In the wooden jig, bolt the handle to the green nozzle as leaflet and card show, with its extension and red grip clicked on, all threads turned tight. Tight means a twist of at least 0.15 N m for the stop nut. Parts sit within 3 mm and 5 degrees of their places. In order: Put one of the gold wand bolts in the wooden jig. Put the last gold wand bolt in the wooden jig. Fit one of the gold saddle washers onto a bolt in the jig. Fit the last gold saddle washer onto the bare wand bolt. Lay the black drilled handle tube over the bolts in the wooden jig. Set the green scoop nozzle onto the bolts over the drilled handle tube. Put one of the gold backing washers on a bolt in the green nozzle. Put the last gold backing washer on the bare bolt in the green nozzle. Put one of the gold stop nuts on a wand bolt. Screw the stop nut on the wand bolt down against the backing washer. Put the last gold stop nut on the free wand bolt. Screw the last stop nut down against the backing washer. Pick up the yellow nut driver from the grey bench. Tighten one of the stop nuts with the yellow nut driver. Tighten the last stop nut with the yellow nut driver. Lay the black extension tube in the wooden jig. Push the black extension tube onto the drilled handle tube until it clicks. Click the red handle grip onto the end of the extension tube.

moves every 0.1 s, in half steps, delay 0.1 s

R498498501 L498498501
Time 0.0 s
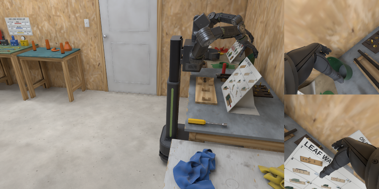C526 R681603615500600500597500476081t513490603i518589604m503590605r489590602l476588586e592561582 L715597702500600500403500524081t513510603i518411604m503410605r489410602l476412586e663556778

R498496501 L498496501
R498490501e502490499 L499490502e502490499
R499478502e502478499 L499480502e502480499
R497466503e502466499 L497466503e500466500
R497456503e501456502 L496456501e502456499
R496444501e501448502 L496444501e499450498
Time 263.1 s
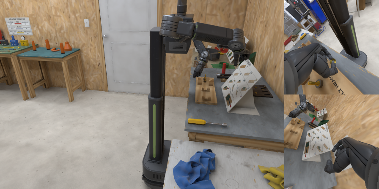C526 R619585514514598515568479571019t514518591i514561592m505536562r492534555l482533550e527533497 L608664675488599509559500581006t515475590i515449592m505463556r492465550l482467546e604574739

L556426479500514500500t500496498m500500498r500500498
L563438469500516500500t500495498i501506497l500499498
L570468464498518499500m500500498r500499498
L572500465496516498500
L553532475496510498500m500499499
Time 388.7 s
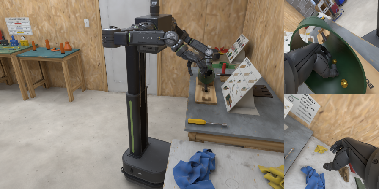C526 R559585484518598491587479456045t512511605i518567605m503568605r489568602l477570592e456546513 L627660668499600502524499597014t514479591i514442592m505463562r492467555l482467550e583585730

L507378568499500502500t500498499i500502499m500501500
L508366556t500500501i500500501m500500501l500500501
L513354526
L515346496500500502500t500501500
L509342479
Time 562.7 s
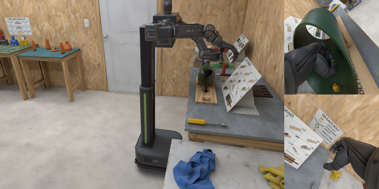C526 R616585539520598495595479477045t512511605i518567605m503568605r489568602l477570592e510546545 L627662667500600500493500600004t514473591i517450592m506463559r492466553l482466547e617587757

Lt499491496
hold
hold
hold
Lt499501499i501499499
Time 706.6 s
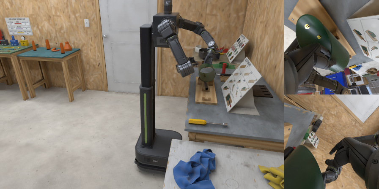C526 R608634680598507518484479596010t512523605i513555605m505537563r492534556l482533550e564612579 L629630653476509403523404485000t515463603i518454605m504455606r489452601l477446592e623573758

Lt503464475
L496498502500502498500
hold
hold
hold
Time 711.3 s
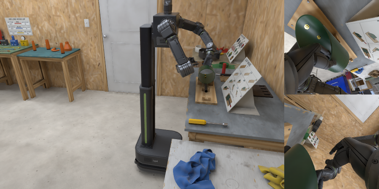C526 R608634680598507518484479596010t512523605i513555605m505537563r492534556l482533550e564612579 L629634654475513404515402483000t514464604i518455605m504456605r489453601l477448591e623574758

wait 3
L498498500t500477488i498517491m500509495r500501500l500501500
Lt500496499i500503499m500502499r500501500l500501500
Lt500501500i500499500m500499500r500499500l500499500
Lt500501500i499499500m501499500r500498500l500498500
Lt500502500i500499500m500498500r500497500l500497500
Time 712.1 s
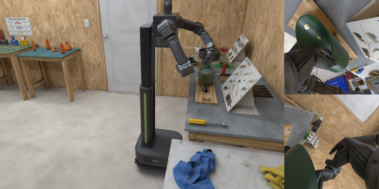C526 R608634680598507518484479596010t512523605i513555605m505537563r492534556l482533550e564612579 L629634654475513404515402484000t514466604i518453606m503455606r489452601l478447591e623574758

Lt500502499i500498499m500498499r500497500l500497500
Lt499508499i500493499m501492499r500492500l499493500
Lt499513500i500486499m500487499r500489501l500489500
Lt499513501m500487500r500489501l499488500
Li500493501r500492501l500494500
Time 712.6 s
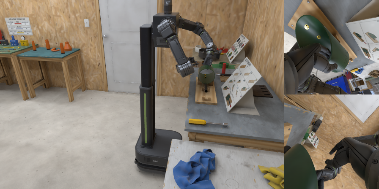C526 R608634680598507518484479596010t512523605i513555605m505537563r492534556l482533550e564612579 L629634654475513404515402483020t513476604i518443605m504444605r489442602l477437591e623574758

Lm500497500r500497500l500499500
Li499501500r500501500l500502500
Ll500504500
Li500501500
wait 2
L500498516
L505498532
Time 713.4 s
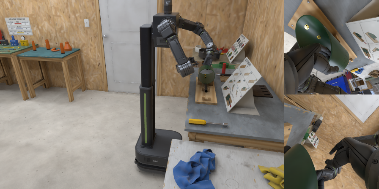C526 R608634680598507518484479596010t512523605i513555605m505537563r492534556l482533550e564612579 L629634654475513404515402483030t513482605i518440606m504439605r489439602l477437591e623574758

L507496544
L507494546
L507494546
L509494544
L507494530
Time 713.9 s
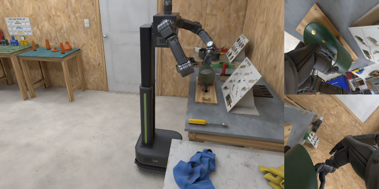C526 R608634680598507518484479596010t512523605i513555605m505537563r492534556l482533550e564612579 L631633662475513404515402483030t513482605i518440606m504439605r489439602l477437591e619573764

hold
hold
hold
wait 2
Li500499500
Lt513495500i500492500m500496501
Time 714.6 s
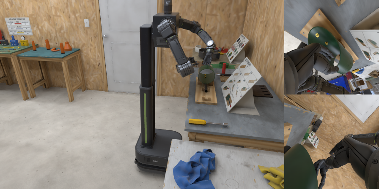C526 R608634680598507518484479596010t512523605i513555605m505537563r492534556l482533550e564612579 L632632666475513404515402483030t513482605i518440606m504439605r489439602l477437591e618572767

Lt533479494i502471497m500484503r500490501l499497500
Lt542462481i503451485m500455497r499475500l496489499
Lt531449468i504454480m500443485r497450488l492475493
Lt503448462i503468479m500453480r496452481l491469485
Lt488464473m500478486r497467481l494475485
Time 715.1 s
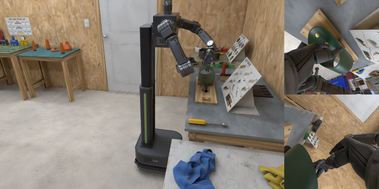C526 R608634680598507518484479596010t512523605i513555605m505537563r492534556l482533550e564612579 L632632666475513404515402483038t561439582i521389591m503388600r487401599l472419588e618572767

Lt490484488i500497497m500491492r499492494l497486489
Lt496498499i497506506m500503502r500501500l499494494
Lt499512507i493531521m500537516r501521513l500504502
Lt491523511i492558523m500576503r503561509l504534513
Lt482534507i495565514m502579472r506579479l511562498
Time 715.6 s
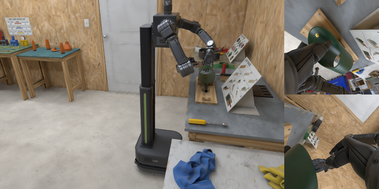C526 R608634680598507518484479596010t512523605i513555605m505537563r492534556l482533550e564612579 L632632666475513404515402483010t547420569i517398598m503396602r486394594l467403577e618572767

Lt473536497i499550502m502551461r505560458l513559474
Lt480527495r503524460l505535466
Lt487516497l503509478
Lt494507499m500501495r500500494l503500493
L498500502500500498500t498502498m500500496l501500496
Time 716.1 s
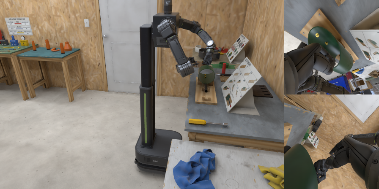C526 R608634680598507518484479596010t512523605i513555605m505537563r492534556l482533550e564612579 L632632666475513404515402483000t520461570i514457605m505464566r491466557l480468554e618572767

L500496518500504490500t499501498i500502499
L505494536499508480500
L505494546497514464500
L503500546497522450500i500501500
L501506544496526440500t499500500i500502500
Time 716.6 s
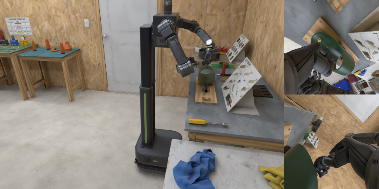C526 R608634680598507518484479596010t512523605i513555605m505537563r492534556l482533550e564612579 L633632672472515405500401484000t518463568i514460604m505464563r491466555l481468550e615571771

L501510540498528434500i500501500
L499514538500528434500i500499500e475486527
L499516536502530434500
L497518534504530436500
L497522534506530436500
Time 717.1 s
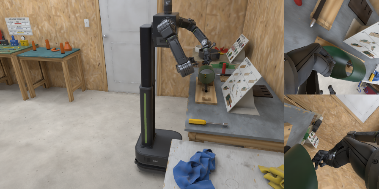C526 R608634680598507518484479596010t512523605i513555605m505537563r492534556l482533550e564612579 L633635681463531412451413490000t517463568i515461604m505464563r491466555l481468550e609568777

L497524530510530436500
L497526528512530436500i500499501
L497526526514530438500
L497526524516532438500
L495526522518532437500
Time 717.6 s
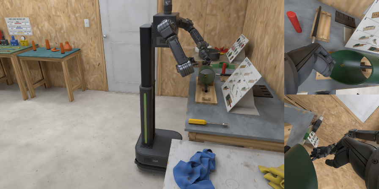C526 R608634680598507518484479596010t512523605i513555605m505537563r492534556l482533550e564612579 L633642688464555424416446500000t517463568i515461604m505464563r491466555l481468550e603568781

L495528522520532437500
L495530520522530439500
L494532516524530441500
L492534504524530443500
L490536494523526449500
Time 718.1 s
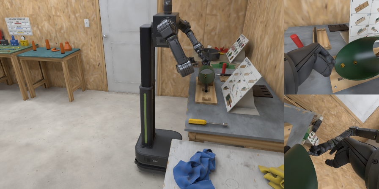C526 R608634680598507518484479596010t512523605i513555605m505537563r492534556l482533550e564611579 L633649693478579442403486517000t517463568i515460604m505464563r491466555l481468550e598573784

L489536480515518466500
L489532472
L491522474
L494510484502500498500
hold
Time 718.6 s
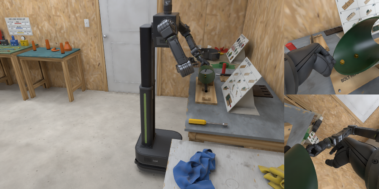C526 R608634680598507518484479596010t512523605i513555605m505537563r492534556l482533550e564611579 L632656690489586451404503527000t517463568i515460604m505464563r491466555l481468550e597581781

hold
hold
R476486499t501497500i500503500
R456474493500502500500t501491500i500509500
R445480458498510500500t500487500i500513500
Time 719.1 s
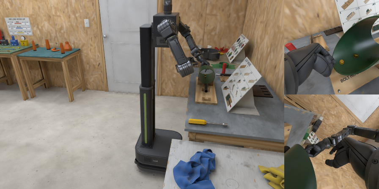C526 R606633680598507518484479596012t513522605i513557605m505537563r492534556l482533550e564612579 L632656690489587451404503527000t517463568i515460604m505464563r491466555l481468550e598582780

R448494415496518502500
R457510377494526504500e434466426
R464520359494530504500e434452420 Le508496498
R470528351492530502500e434444424
R474530351490530502500e434438428
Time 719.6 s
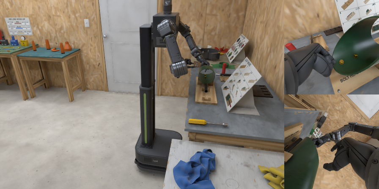C526 R597634659599510503499482598030t512510605i513568605m505537563r492534556l482533550e552607567 L631656689489587451404503527000t517463568i515460604m505464563r491466555l481468550e598582780

R474530349490526502500e436432434
R474530349488524504500e440426438
R474530349488522504500e442424446
R476530347486522504500e447424453
R478530347484520504500
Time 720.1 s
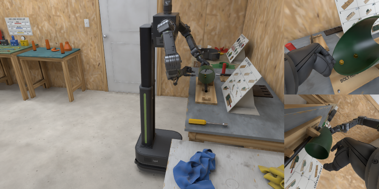C526 R591640627598513484517491598030t512510605i513568605m505537563r492534556l482533550e538592552 L631656689489587451404503527000t517463568i515460604m505464563r491466555l481468550e599581780

R478528347484516506500
R480528346484514508500
R482526344484512510500
R484526344482510510500
R488524344482508512500
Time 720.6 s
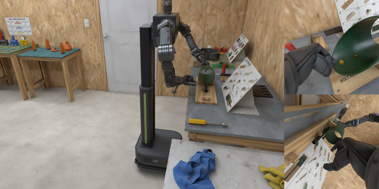C526 R587647593595516473527503596030t512510605i513568605m505537563r492534556l482533550e528576545 L631656689489587451404503527000t517463568i515460604m505464563r491466555l481468550e599581780

R494522344482504516500
R500520344485504518500
R504516344485502520500
R504510346485502522500
R488506346485502524500
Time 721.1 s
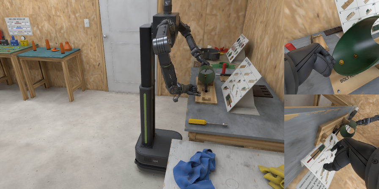C526 R586652560592524469527518595030t512510605i513568605m505537563r492534556l482533550e521564543 L631656689489587451404503527000t517463568i515460604m505464563r491466555l481468550e599581780

R468504351485502528500
R442504358487500530500
R424504368489500532500
R415512378489500532500
R417522392491502530500
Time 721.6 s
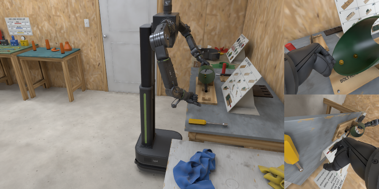C526 R576653529585540466522532592030t512510605i513568605m505537563r492534556l482533550e518558543 L631656689489587451404503527000t517463568i515460604m505464563r491466555l481468550e599581780

R442540426493502522500
R467552459
R486544486
hold
hold
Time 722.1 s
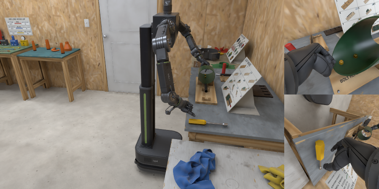C526 R567662515580549464518537591030t512510605i513568605m505537563r492534556l482533550e521563543 L631656689489587451404503527000t517463568i515460604m505464563r491466555l481468550e599581780

R498500504
R498500504500500500500
hold
hold
R496510504
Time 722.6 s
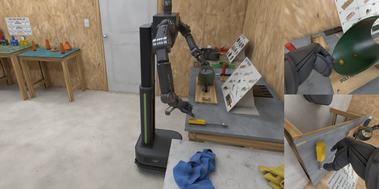C526 R566663516580549464518538591030t512510605i513568605m505537563r492534556l482533550e521564543 L631656689489587451404503527000t517463568i515460604m505464563r491466555l481468550e599581780

R494524508500502500500
R494534508
R494538508
R496538504500500502500
R496536502
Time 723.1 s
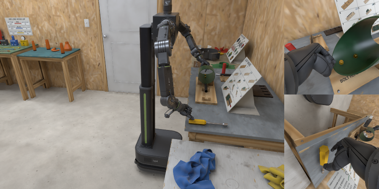C526 R566669517579549464518537591030t512510605i513568605m505537563r492534556l482533550e523569544 L631656689489587451404503527000t517463568i515460604m505464563r491466555l481468550e599581780

R498526502
R498514502500500500500
hold
hold
R500498502
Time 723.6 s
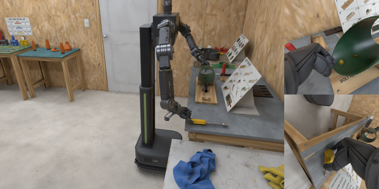C526 R566673517579549464518537591030t512510605i512568605m505537563r492534556l482533550e525575545 L631656689489587451404503527000t517463568i515460604m505464563r491466555l481468550e599581780

Rt500504500i500497500
Rt500506500i500495500
hold
Rt500505500i500495500
Rt500504500i500496500
Rt500504500i500496500
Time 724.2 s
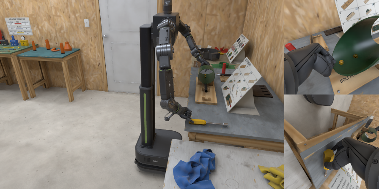C526 R566673517579550464518537591022t512515605i512563605m505537563r492534556l482533550e525575545 L631656689489587451404503527000t517463568i515460604m505464563r491466555l481468550e599581780

Rt500504500i500496500
Rt500505500i500496500
Rt501500500i500496500
Rt501508498i501493498
Rt503526491i504476491m500500498r500500498l500500498
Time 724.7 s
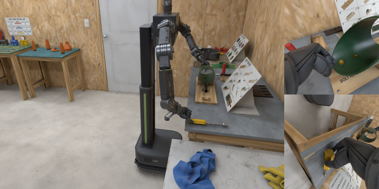C526 R566673517579550464518537591017t512518605i513558605m505537563r492534556l482533550e525574545 L631656689489587451404503527000t517463568i515460604m505464563r491466555l481468550e599581780

Rt505540481i507464481m500500497
Rt506543477i507461477r500500497l501500498
Rm500500497l501501498
Ri507460476m500500497r500500498
Rr500500498l500500498
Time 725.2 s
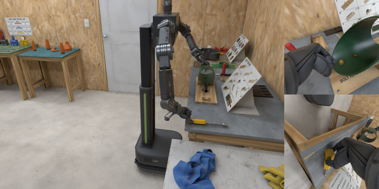C526 R566673517579549464518537591012t512522604i513558605m505537559r492534553l482534547e525574545 L631656689489587451404503527000t517463568i515460604m505464563r491466555l481468550e599581780

Ri508459476m500500497r500500498l500500498
hold
Rm500500498r500500498l500500498
Rm500500498r500500498
hold
R500500506
Rm500501499r500501499l500501499
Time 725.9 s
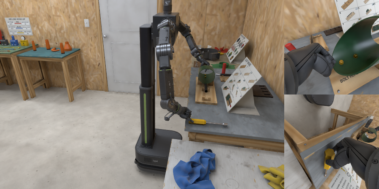C526 R566673517579550464518537591012t512523604i513558605m505537554r492534549l482534544e525574545 L631656689489587451404503527000t517463568i515460604m505464563r491466555l481468550e599581780

hold
hold
hold
R500472502m500500499r500501499l500501499
R502446506502500500500
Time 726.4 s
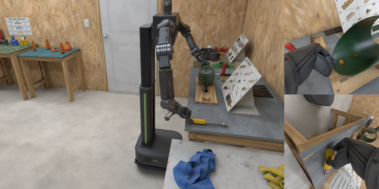C526 R566673517579550464518537591012t512523604i513558605m505538553r492535548l482535543e525574545 L631656689489587451404503527000t517463568i515460604m505464563r491466555l481468550e599581780

R511420520514504498500
R519410539528506495500
R530410555540508495500
R536414565544508495500t505538479i509458475r499501499
R540420569546508495500
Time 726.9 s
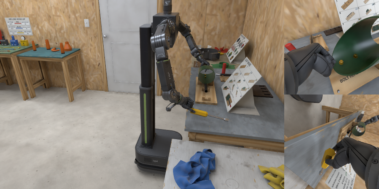C526 R570657524578554469523522595012t514524604i512559605m505538552r492536547l482535542e519560543 L631656689489587451404503527000t517463568i515460604m505464563r491466555l481468550e599581780

R542424571546508495500
R542424571546504497500
R542424573546498499500
R542422573546494501500
R542424573548492501500
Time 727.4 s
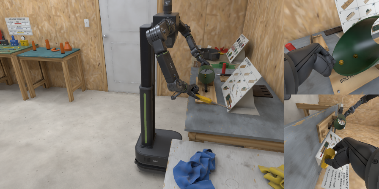C526 R579641539578561485527490596012t515523604i512558605m505538552r491536547l481536542e514551544 L631656689489587451404503527000t517463568i515460604m505464563r491466555l481468550e599581780

R540424573548490503500t502539478
R540426573546490503500
R538426573542486507500
R538426575540482509500
R536428577540478511500
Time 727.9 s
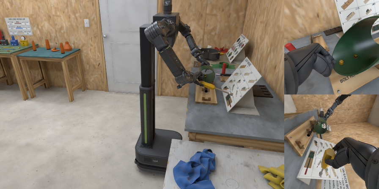C526 R588626555576564511521460589012t515523604i512559605m505538552r491536547l481536542e512546545 L631656689489587451404503527000t517463568i515460604m505464563r491466555l481468550e599581780

R534428579540476511500
R532430581536476513500t502538479
R530430583532474517500
R528432583529470519500
R526432585527468521500
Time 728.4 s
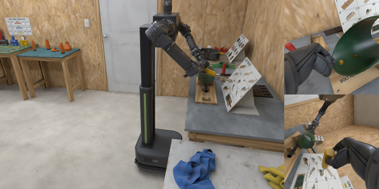C526 R596611573564565541512439578012t514523604i512559605m505538552r491536547l481536542e513546544 L631656689489587451404503527000t517463568i515460604m505464563r491466555l481468550e599581780

R524434585525468521500
R522436589525468521500
R519438592519468523500
R519440594513466526500
R519442596507464526500
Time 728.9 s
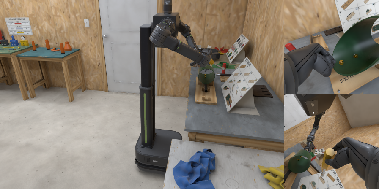C526 R600598593540565565506428569012t513524604i512559605m505538552r491536547l481536542e519551543 L631656689489587451404503527000t517463568i515460604m505464563r491466555l481468550e599581780

R521446597505464528500
R523452599501466528500e582556498
R525458601497466528500
R529464603491468528500t502538479i508457474
R531470605487470528500
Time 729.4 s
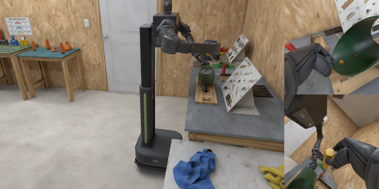C526 R605588614507569572503428569012t513524604i512559605m505538552r491536547l481536542e533562542 L631656689489587451404503527000t517463568i515460604m505464563r491466555l481468550e599581780

R535476607485470528500
R535484607483472526500
R537490605477474527500t511537481
R539496605473478525500
R541502603467480523500t516536481
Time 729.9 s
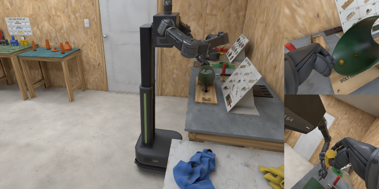C526 R612584636477577560501439579010t502526602i515558605m505538552r491536547l481536542e561570548 L632656689489587451404503527000t517463568i515460604m505464563r491466555l481468550e598581780

R541508601465482521500
R541512599463484521500t516537480i506458474
R541514599463486521500
R541516597460490517500
R539516593458496513500
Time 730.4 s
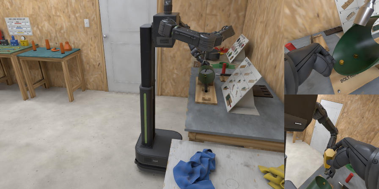C526 R621586657456583534498461592012t511524604i514559605m505538552r491536547l481536542e589566566 L632656689489587451404503527000t517463568i515460604m505464563r491466555l481468550e598581780

R536520589456500509500
R534524587456500509500i508459476e567442616
R532540579458500507500e555446617
R528554565464500507500e543466611
R519568541476500505500
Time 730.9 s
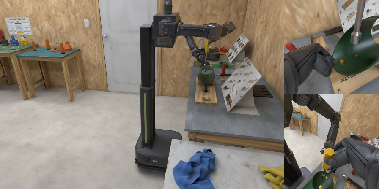C526 R629592675448585506498492600012t516523604i512558604m505538552r491536547l481536542e606555590 L632656690489587451404503527000t517463568i515460604m505464563r491466555l481468550e598581780

R508570518
R500550502496502498500
R496526496t502539479
hold
hold
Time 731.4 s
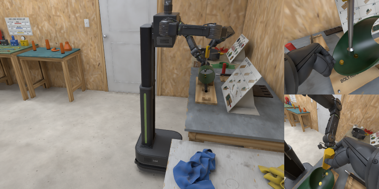C526 R631603678447585499498500600012t515523604i512558604m505538552r491536547l481536542e609557599 L632656689489587451404503527000t517463568i515460604m505464563r491466555l481468550e598581780

hold
hold
hold
R498498496i509458475
R496498492
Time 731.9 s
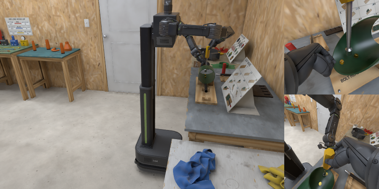C526 R631603679447585499499500600012t514523604i512559604m505538552r491536547l481536542e609557599 L632656690489587451404503527000t517463568i515460604m505464563r491466555l481468550e598581780

hold
hold
hold
hold
Rt502538479 L498502498
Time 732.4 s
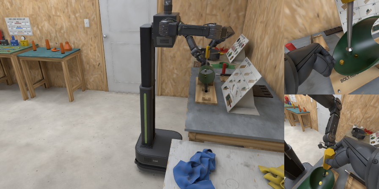C526 R631603678447585499499500600012t514523604i512559604m505538552r491536547l481536542e609557599 L632656690489587451404503527000t517463568i515460604m505464563r491466555l481468550e598581780

L498506496
L496510496
L496512496
L496514496
L498512496
